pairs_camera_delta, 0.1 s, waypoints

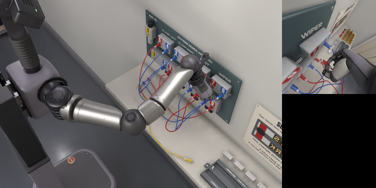R 254 -1 1289, 6 22 97, 60 77 -21, 0, tips 14 29 91, 15 47 93, 6 38 52, -9 37 46. Base. Camera 1269, -4 -63 -77

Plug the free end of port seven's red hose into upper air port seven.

position x=+15 y=-11 z=+7 rotation rx=-1.2 ry=+1.8 rz=+0.3 grip=+1 thumb thumb_x=+2 thumb_y=+12 thumb_z=-6 index index_x=+3 index_y=-13 index_z=-8 middle middle_x=+0 middle_y=+0 middle_z=+0 ring ring_x=+0 ring_y=+0 ring_z=+0 | base forward=+0 left=+0 turn_left=+0.1
